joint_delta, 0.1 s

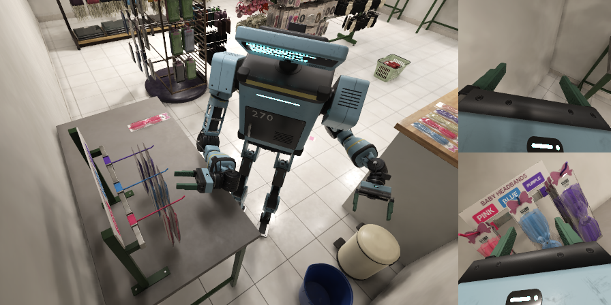R joints 34 9 -40 100 -86 -97 -89, 491 -259 247, 50 -83 23, -75 -55 -37, 79. L joints -26 6 49 129 -94 43 -66, 277 482 142, 96 -2 -28, -8 -98 -19, 110. Torso joints 489. Base. Camera 939 67 996, -64 -20 -74, -35 94 5

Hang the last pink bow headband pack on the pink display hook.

R454474569542467493530500 L500500500499500500500500 B500500500
